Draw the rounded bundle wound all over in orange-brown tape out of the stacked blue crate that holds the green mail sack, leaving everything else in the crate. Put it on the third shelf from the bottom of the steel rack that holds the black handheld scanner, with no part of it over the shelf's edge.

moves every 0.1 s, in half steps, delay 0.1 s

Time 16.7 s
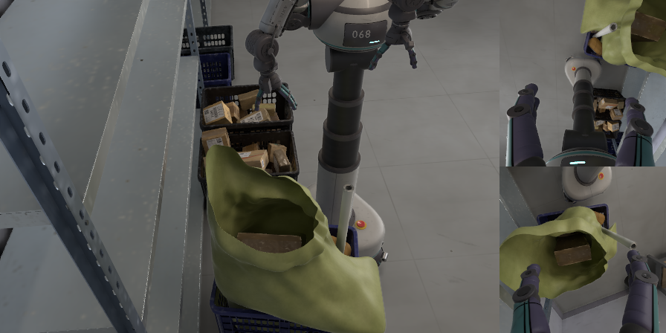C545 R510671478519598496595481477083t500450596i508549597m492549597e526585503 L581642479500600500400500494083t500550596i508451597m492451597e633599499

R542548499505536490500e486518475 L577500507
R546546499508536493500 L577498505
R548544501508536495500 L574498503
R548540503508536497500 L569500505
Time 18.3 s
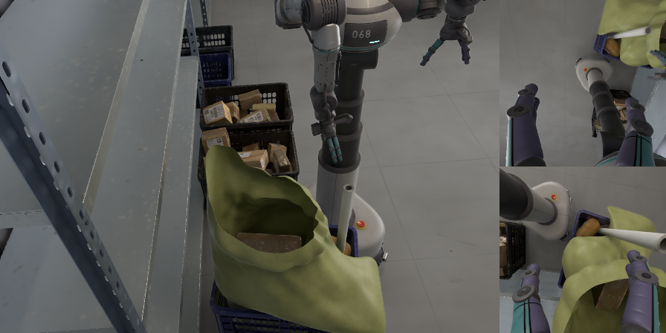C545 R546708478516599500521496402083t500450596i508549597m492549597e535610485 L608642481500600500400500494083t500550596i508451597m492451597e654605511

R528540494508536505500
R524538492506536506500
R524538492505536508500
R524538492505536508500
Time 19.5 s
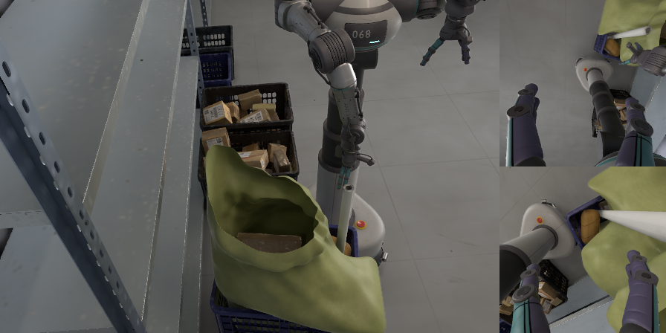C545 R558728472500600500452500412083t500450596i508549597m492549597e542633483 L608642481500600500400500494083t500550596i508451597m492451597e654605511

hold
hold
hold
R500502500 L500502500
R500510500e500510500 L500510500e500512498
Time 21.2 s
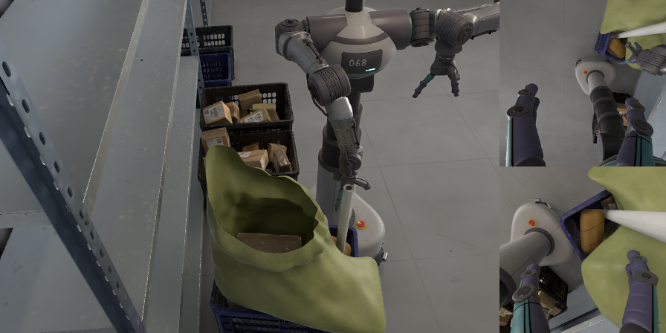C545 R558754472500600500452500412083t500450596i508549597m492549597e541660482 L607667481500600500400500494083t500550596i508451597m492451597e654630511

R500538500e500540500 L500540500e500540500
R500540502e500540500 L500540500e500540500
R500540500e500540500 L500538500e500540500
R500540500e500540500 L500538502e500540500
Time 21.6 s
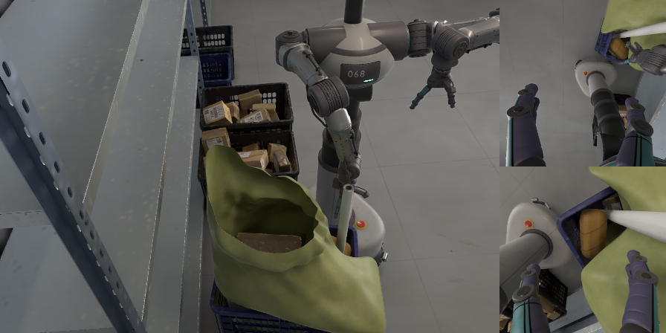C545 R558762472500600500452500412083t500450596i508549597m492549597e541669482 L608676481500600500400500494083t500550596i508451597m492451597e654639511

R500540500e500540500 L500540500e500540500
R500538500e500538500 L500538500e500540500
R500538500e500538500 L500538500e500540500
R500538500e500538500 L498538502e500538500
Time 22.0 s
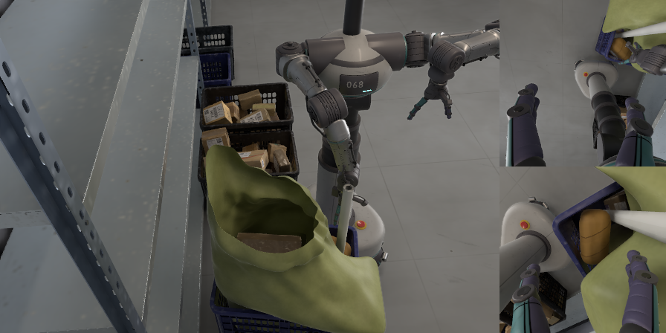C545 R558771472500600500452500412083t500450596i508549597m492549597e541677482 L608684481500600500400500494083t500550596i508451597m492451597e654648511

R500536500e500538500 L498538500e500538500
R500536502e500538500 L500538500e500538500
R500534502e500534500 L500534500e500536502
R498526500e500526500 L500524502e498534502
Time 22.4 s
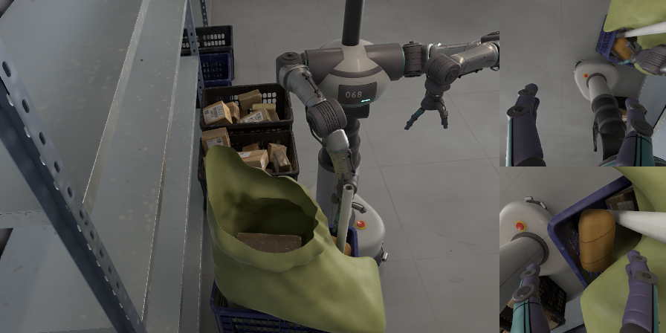C545 R558779472500600500452500412083t500450596i508549597m492549597e541685482 L607693481500600500400500494083t500550596i508451597m492451597e654656511

R500514500e500514500 L500514500e498522502
R500504500e500504500 L500504500
Re500502500
hold
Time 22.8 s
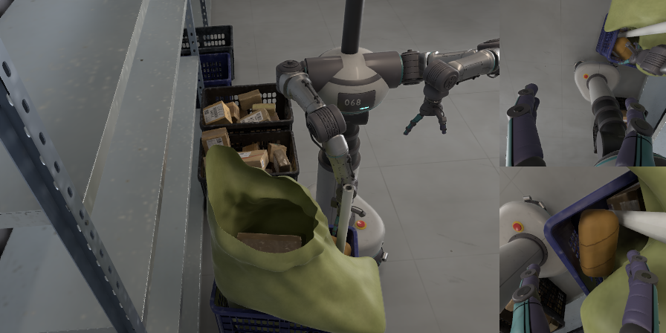C545 R558782472500600500452500412083t500450596i508549597m492549597e541687482 L607695481500600500400500494083t500550596i508451597m492451597e654659511

hold
hold
R494516496500502500500
R489532491500504500500
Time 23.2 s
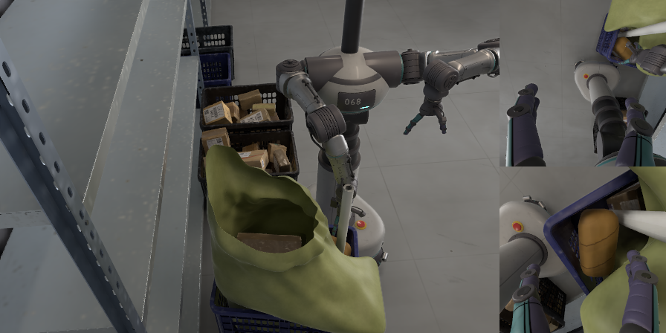C545 R558782472500600500452500412083t500450596i508549597m492549597e541688482 L608695481500600500400500494083t500550596i508451597m492451597e654658511

R485542487
R483548487500504500500
R483552487
R485554489500504500500
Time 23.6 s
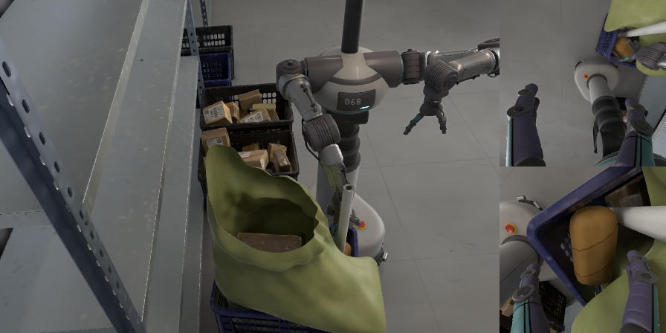C545 R555792470500600500449500414083t500450596i508549597m492549597e537700482 L607695481500600500400500494083t500550596i508451597m492451597e654658511

R487554491
R492550495
R496542498
R500534500
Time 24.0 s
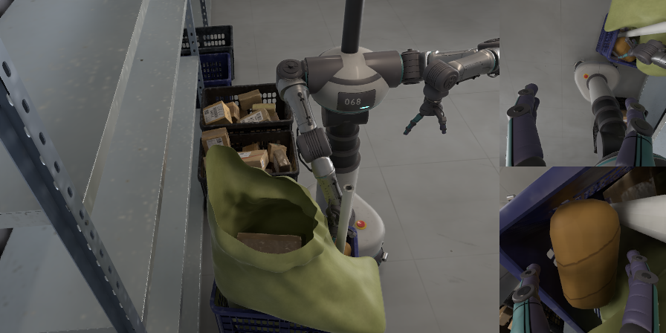C545 R553803468500600500448500414083t500450596i508549597m492549597e534712486 L607695481500600500400500494083t500550596i508451597m492451597e654658511

R500528500
R500522500
R500514500
hold
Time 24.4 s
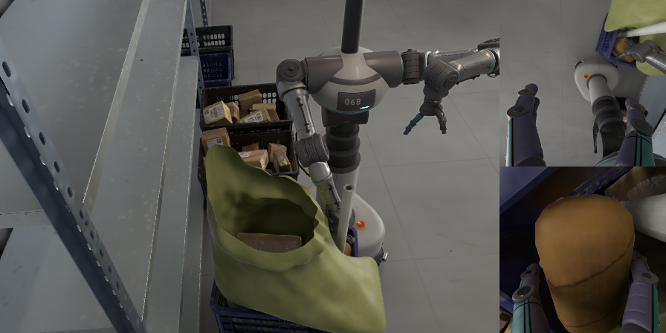C545 R553809468500600500448500414083t500450596i508549597m492549597e534719490 L607695481500600500400500494083t500550596i508451597m492451597e654658511

hold
hold
Rt500503500i500497500m500497500
Rt500505500i500495500m500495500
Ri500495500m500495500
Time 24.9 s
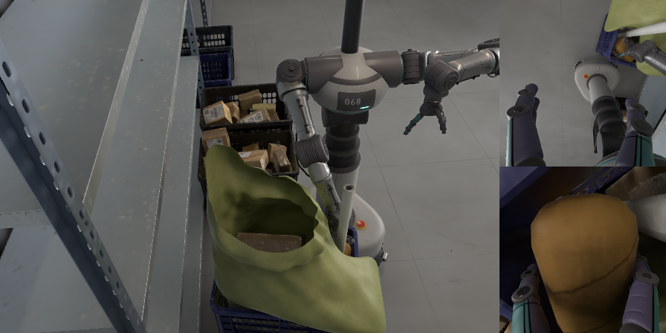C545 R553809468500600500448500414082t500453596i508547597m492547597e534719490 L607695481500600500400500494083t500550596i508451597m492451597e654658511

Rt500504500i500495500m500495500
Rt500504500i500495500m500495500
Ri500495500m500495500
Rt500507502i500494502m500494502
Rt500526501i500481502m500481502
Rt500543495i500467499m500467499
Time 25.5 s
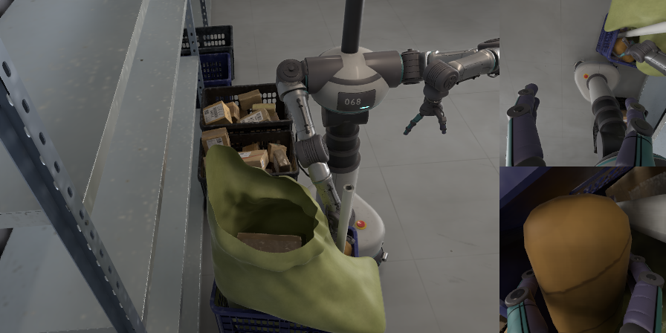C545 R553809468500600500448500414075t500456596i508542597m492542597e534719490 L607695481500600500400500494083t500550596i508451597m492451597e654658511

Rt500546491i500463497m500463497
R500494500t500545489i500462495m500462495
R500484502i500461495m500461495
R502472502
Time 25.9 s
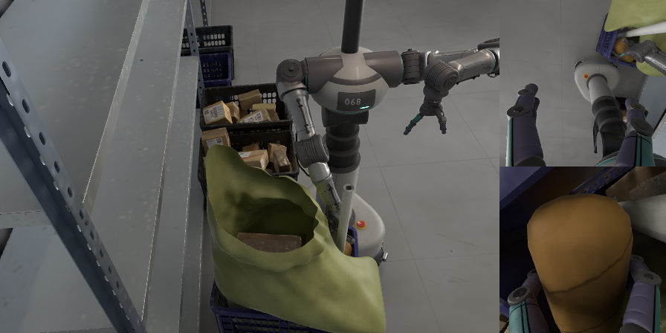C545 R553808468500600500448500414070t500460597i508542597m492542597e534717489 L607695481500600500400500494083t500550596i508451597m492451597e654658511

R502460502
R502446502e502438470
R502436502
R500428502
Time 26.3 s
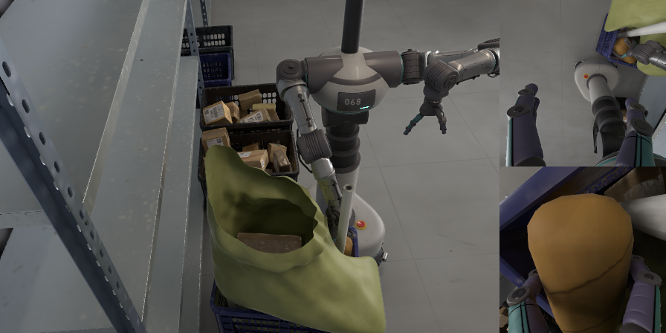C545 R553799468500600500448500414070t500460597i508542597m492542597e534704483 L607695481500600500400500494083t500550596i508451597m492451597e654659511

R500420500
R500414500
R500410502
R500410502
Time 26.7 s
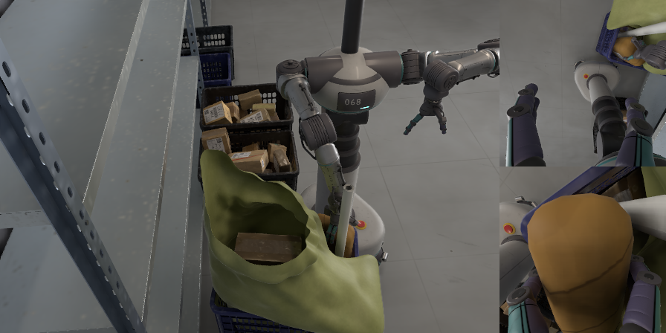C545 R553782469500600500448500414070t500460597i508542597m492542597e536685481 L607695481500600500400500494083t500550596i508451597m492451597e654659511

R500410500
R502410500e478426507
R500410502e473430512
R500412502e471434516
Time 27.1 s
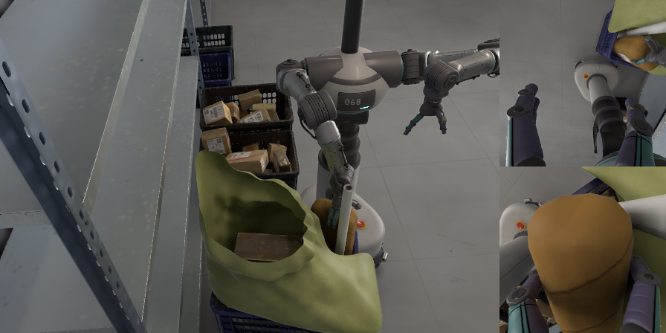C545 R553763469500600500448500414070t500460597i508542597m492542597e532668482 L607695481500600500400500494083t500550596i508451597m492451597e654659511

R500416502e471442518
R500424500e471450518
R500434500e475460518
R500444500e479468515
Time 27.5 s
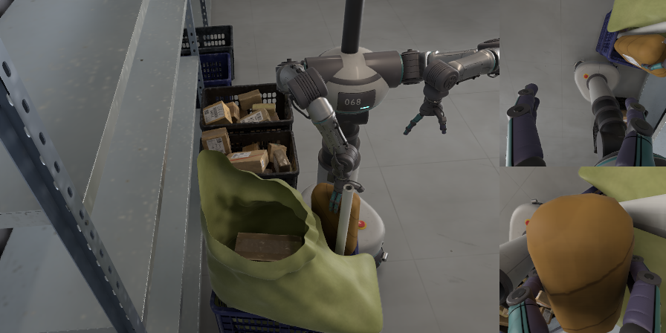C545 R553746469500600500448500414070t500460597i508542597m492542597e526657487 L607695481500600500400500494083t500550596i508451597m492451597e654659511

R500454502e483476513
R500468502e489484509
R500484500e496494504
Re500500502
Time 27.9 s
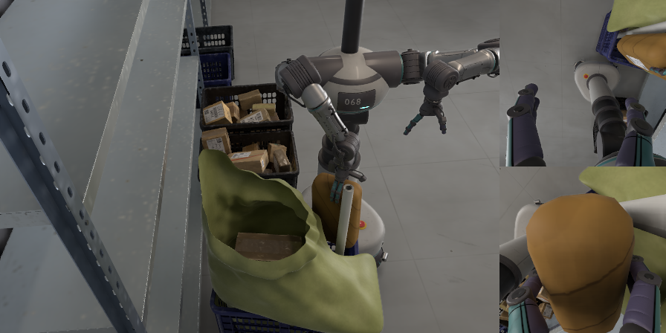C545 R553738469500600500448500414070t500460597i508542597m492542597e523653489 L607695481500600500400500494083t500550596i508451597m492451597e654658511

hold
hold
R499498514504494498500
R496498530508488495500
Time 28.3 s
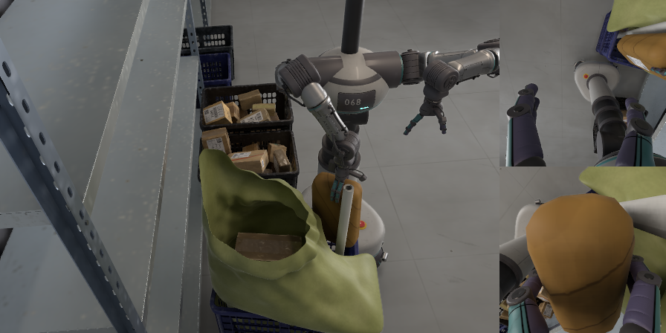C545 R553738469500600501449501414070t500460597i508542597m492542597e522653489 L607695481500600500400500494083t500550596i508451597m492451597e654659511

R493498543512482495500
R491500551514476495500
R486504555516472493500
R478506558518468493500
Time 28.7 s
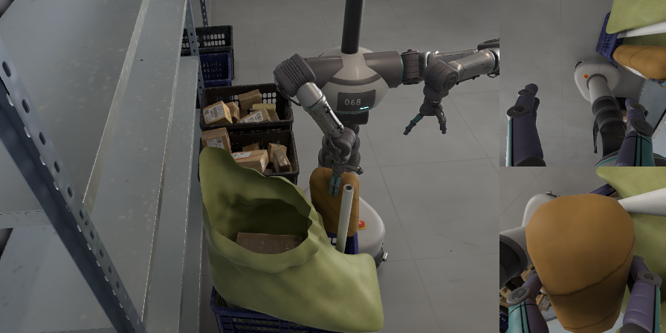C545 R552739479504599510463510408070t500460597i508542597m492542597e518653489 L607695481500600500400500494083t500550596i508451597m492451597e654659511

R470508556518468495500e460514495
R465508550518468497500e462516495
R461508547516466499500e466516496
R457506543516466499500
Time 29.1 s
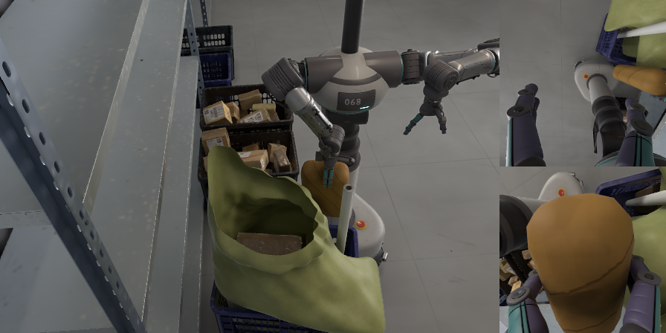C545 R545741491503597523487524404070t500460597i508542597m492542597e510656488 L607695481500600500400500494083t500550596i508451597m492451597e654658511

R453506539516466501500
R450506537516466501500
R450504533518468503500
R448500532518468503500
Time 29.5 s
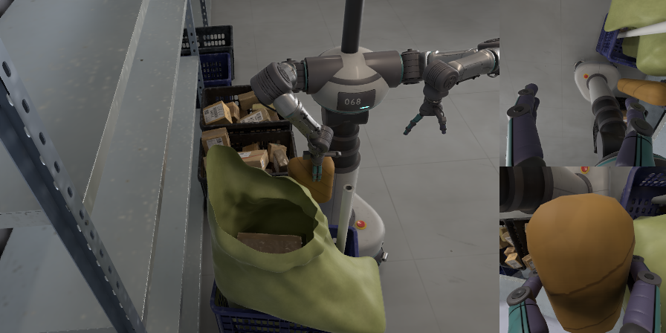C545 R534743499496594534511535407070t500460597i508542597m492542597e503658488 L607695481500600500400500494083t500550596i508451597m492451597e654658511

R448498528520468505500
R447494524520470507500
R449490521523472508500
R453486519523472510500e484506505
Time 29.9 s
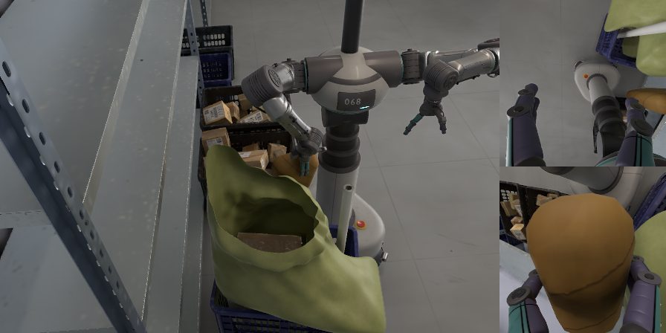C545 R523743505483588545531548418070t500460597i508542597m492542597e498660489 L607695481500600500400500494083t500550596i508451597m492451597e654658511

R457480517525474512500
R459476515525476514500
R461472513527478516500
R465470510527478516500
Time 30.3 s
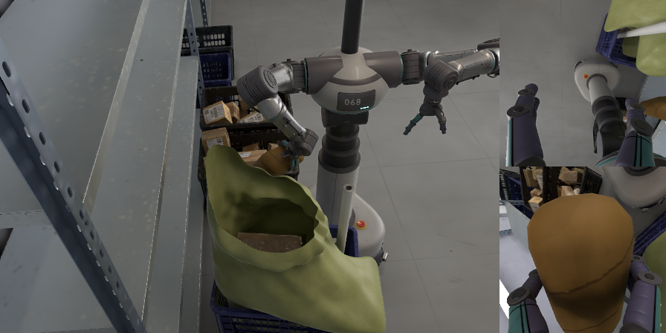C545 R513738509466576555540564435070t500460597i508542597m492542597e497660490 L607695481500600500400500494083t500550596i508451597m492451597e654659511

R467466510527480518500
R466464508527482520500
R468462506526482522500
R468460504526482524500
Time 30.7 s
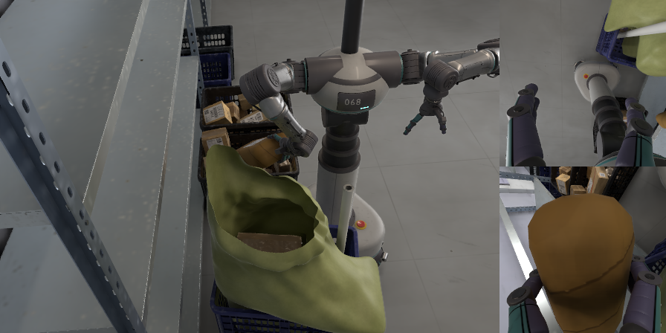C545 R505731511448559562538581455070t500461597i508542597m492542597e499658490 L607695481500600500400500494083t500550596i508451597m492451597e654659511

R468458504526484524500t500542490i500459495m500459495
R468458502526484524500e512498497
R466456502524484526500e510498497
R462454501524482528500
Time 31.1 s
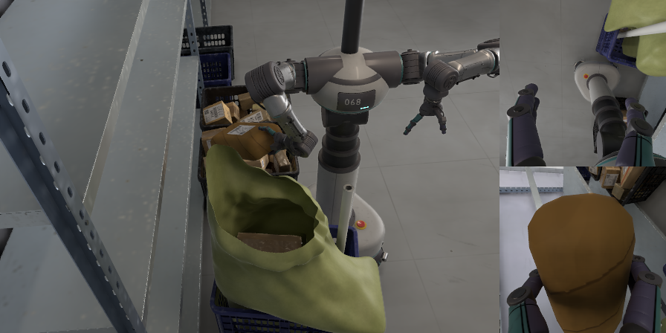C545 R498722511432538563528593475070t500461597i508543597m492542597e502657490 L607695481500600500400500494083t500550596i508451597m492451597e654659511

R458452499522482529500
R452450497520482527500
R439450494518478525500e519476511
R425450493516476525500e531474512
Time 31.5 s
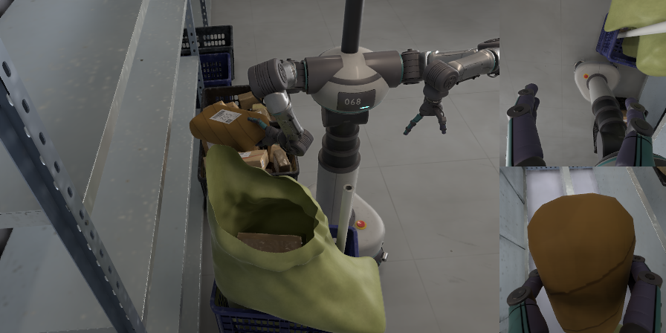C545 R487712511419515556512599492070t500461597i508543597m492543597e504652491 L607695481500600500400500494083t500550596i508451597m492451597e654658511

R415454490511474521500e521474515
R407462486509472513500
R401472485505470508500
R397482483500470504500
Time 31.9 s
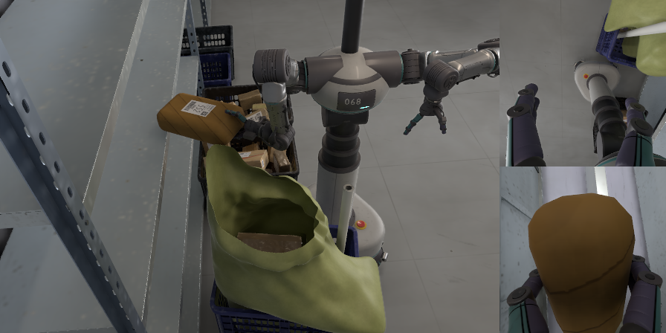C545 R468703508408501539501600500070t500461597i508543597m492543597e504647496 L607695481500600500400500494083t500550596i508451597m492451597e654658511

R397490483500468500500e462494525
R397498483500466498500e455502523
R399508483500466498500e455512517
R403512483500466498500e455520511
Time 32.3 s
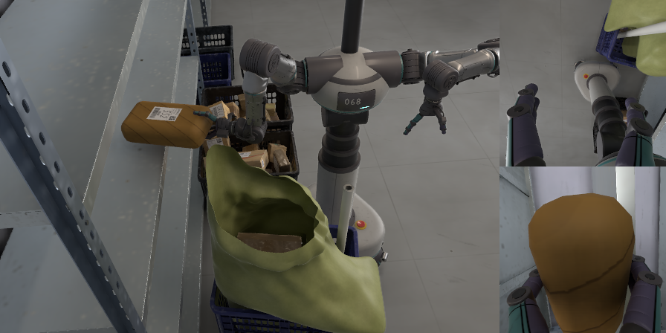C545 R445702504401502517502600500070t500461597i508543597m492543597e495646501 L607695481500600500400500494083t500550596i508451597m492451597e654659511

R419516485500468500500e456528507
R439520490500472504500
R464526494498482504500
R484528497
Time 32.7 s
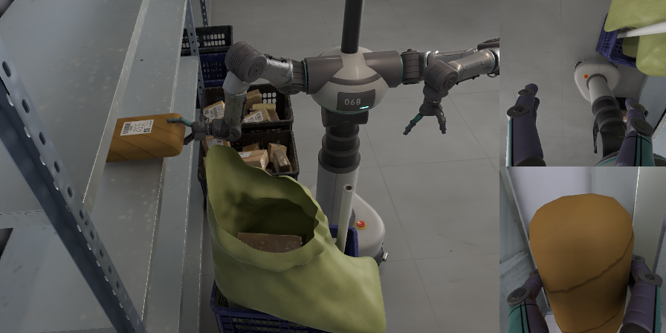C545 R429706501400502496502600501070t500461597i508543597m492543597e487652502 L607695481500600500400500494083t500550596i508451597m492451597e654659511

R496524498
R500520500500498504500
hold
R500504500500500500500
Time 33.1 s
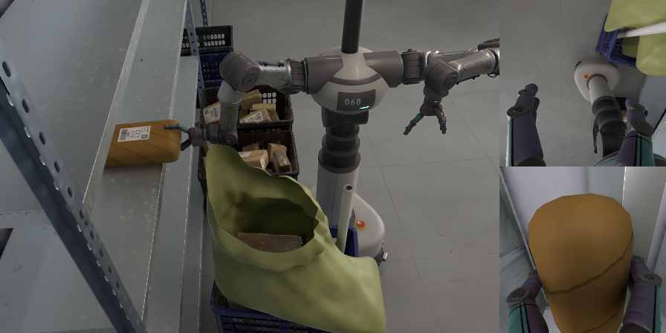C545 R428711500400500493500600500070t500460596i508542597m492542597e484657500 L607695481500600500400500494083t500550596i508451597m492451597e654659511

hold
hold
R502502500t500524500i500480501m500480501
R504502500500500498500t500501500i500501500m500501500
R508502501t500500501
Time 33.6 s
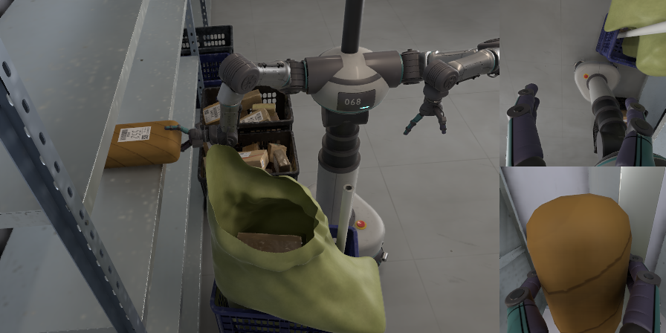C545 R429711500400500494500600500072t500457596i508541597m492541597e484657500 L607695481500600500400500494083t500550596i508451597m492451597e654659511

R512502501t500501500i500501500m500501500
R520500501t500502501i500501500m500501500
R530500502t500502500i500502500m500502500
R542498503t500498500i500505500m500505500e508498497
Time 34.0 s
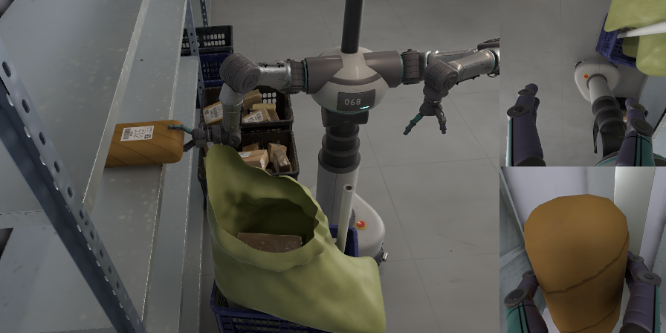C545 R433711500400501493501600500077t500455596i508543597m492543597e486656499 L607695481500600500400500494083t500550596i508451597m492451597e654659511

R546494503500500502500t500493500i500505500m500505500e510492497
R540478497t500494500i500504500m500504500
R528464492
R511454489i500501500m500501500
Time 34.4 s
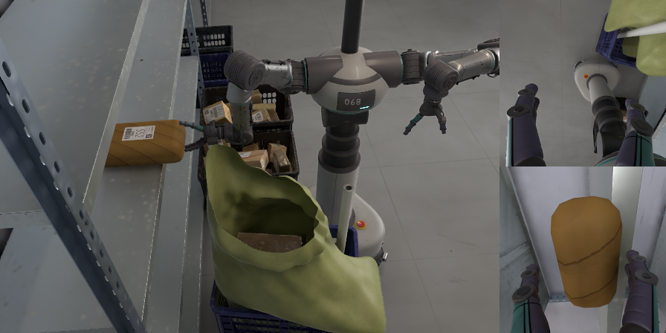C545 R441707500400500493500600500083t500449596i508549597m492549597e490651500 L607695481500600500400500494083t500550596i508451597m492451597e654659511

R493454488t500501500
R473466490
R457480493e491490517
R448492496i500497501m500497501e481502513
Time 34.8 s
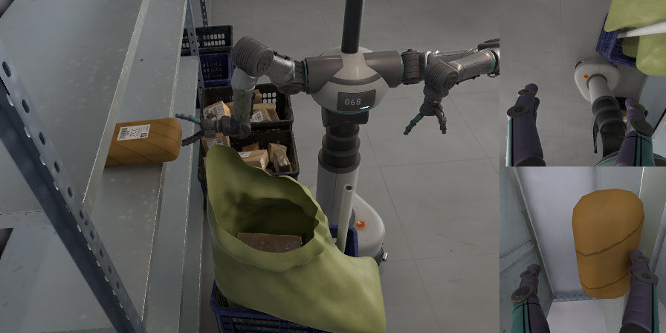C545 R436700498400500493500600500083t500450596i508552596m492551596e493646504 L607695481500600500400500494083t500550596i508451597m492451597e654658511

R446498498i500496501e478510507
R448500498e478512505
R446498498e478514505
R448500498e478514505
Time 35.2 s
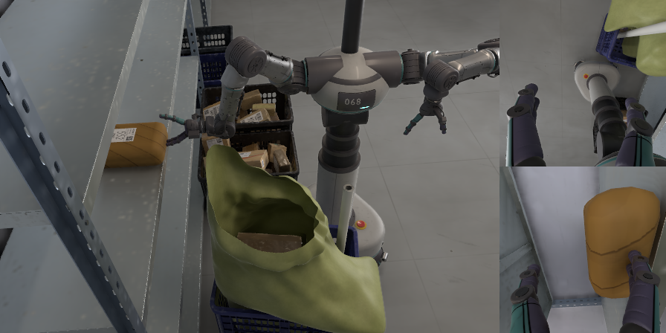C545 R425699497400500493500600500083t500450596i508550596m492549597e488648505 L607695481500600500400500494083t500550596i508451597m492451597e654659511

R452500497e478514505
R460498499
R470498500
R484500499i500498501
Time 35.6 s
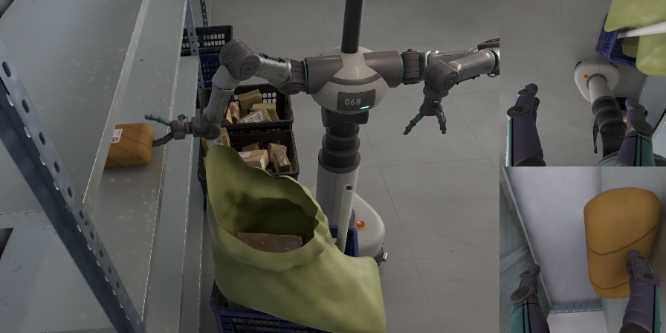C545 R416699497400501493501600500083t500450596i508549596m492550597e484650506 L607695481500600500400500494083t500550596i508451597m492451597e654658511

hold
hold
hold
R516496501i500499501
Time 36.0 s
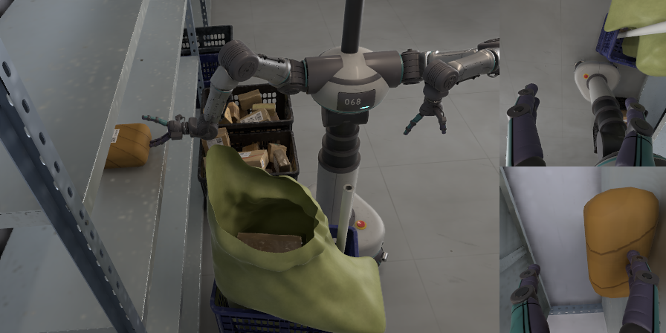C545 R415699496400500493500600500083t500450596i508549597m492549597e484651506 L607695481500600500400500494083t500550596i508451597m492451597e654658511

R534494502m500501500
R548490503i500501500m500501500
R558488504
R562488504e530476500
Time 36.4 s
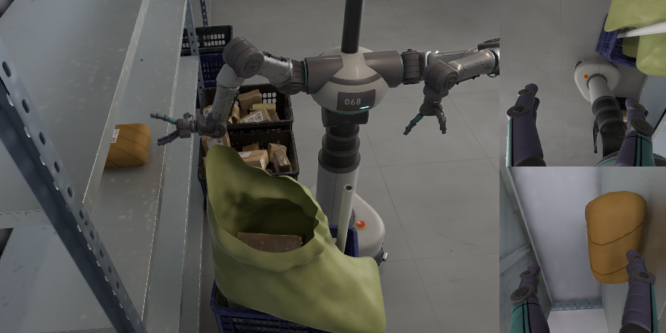C545 R425698497400500493500600500083t500450596i508549597m492550597e490647505 L607695481500600500400500494083t500550596i508451597m492451597e654658511

R558490504e526480502
R548492503e524484500
R536494502e520490501
R520496503
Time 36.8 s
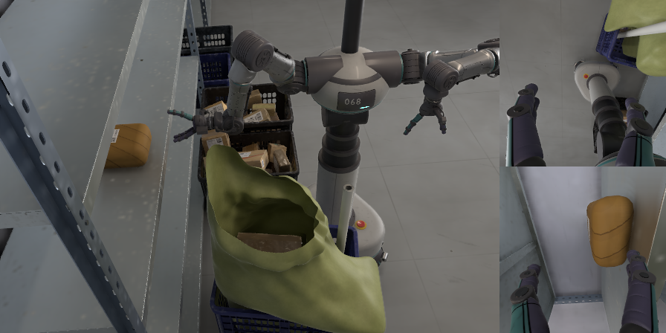C545 R436696498400500493500600500083t500450596i508549597m492550597e495643505 L607695481500600500400500494083t500550596i508451597m492451597e654659511

R506498502
hold
hold
hold
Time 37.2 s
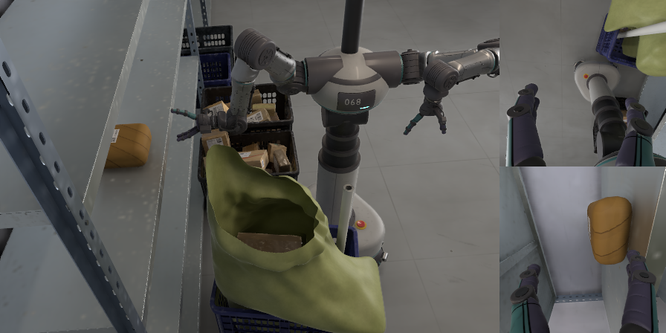C545 R437696498400500493500600500083t500450596i508549597m492550597e495642506 L607695481500600500400500494083t500550596i508451597m492451597e654659511

hold
hold
hold
hold
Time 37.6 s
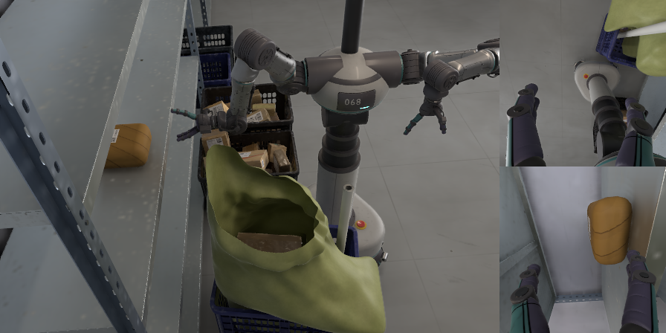C545 R437696498400500493500600500083t500450596i508549597m492550597e495642506 L607695481500600500400500494083t500550596i508451597m492451597e654659511

hold
hold
hold
hold
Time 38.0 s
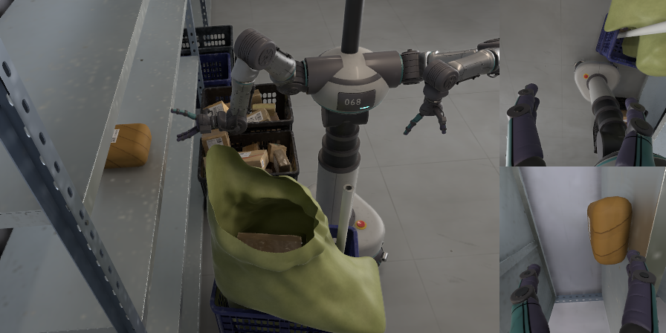C545 R437696498400500493500600500083t500450596i508549597m492550597e495643506 L607695481500600500400500494083t500550596i508451597m492451597e654659511

done
